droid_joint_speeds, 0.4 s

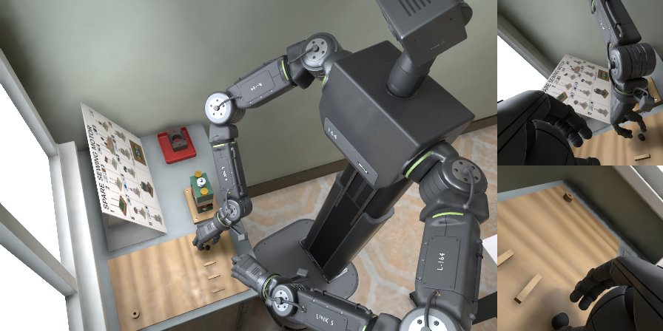R joints 48 28 -107 85 6 -61 111, 454 -119 46, 0 0 -100, 98 -19 0, 26, tips 13 20 105, 20 58 105, 5 59 105, -8 34 56, -18 33 50. L joints 92 42 -133 108 27 6 46, 443 64 256, 7 -28 -96, -24 92 -29, 19, tips 13 -23 105, 20 -55 106, 6 -55 105, -8 -34 55, -18 -33 50. Torso joints 940. Base. Camera 661 303 1220, -34 -44 -83, -85 52 8

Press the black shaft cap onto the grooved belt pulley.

[-0.03, -0.03, 0.00, -0.07, -0.02, 0.04, 0.01, 0.69, 0.000, 0.000, 0.000, 0.000, 0.000, 0.000, 0.000, 0.000, 0.000, 0.000, 0.000, 0.000, 0.000, 0.000, 0.000, 0.00, 0.00, 0.00, 0.00, 0.00, 0.00, 0.00, 0.75, 0.000, 0.000, 0.000, 0.000, 0.000, 0.000, 0.000, 0.000, 0.000, 0.000, 0.000, 0.000, 0.000, 0.000, 0.000, 0.000, 0.000, 0.000, 0.000]
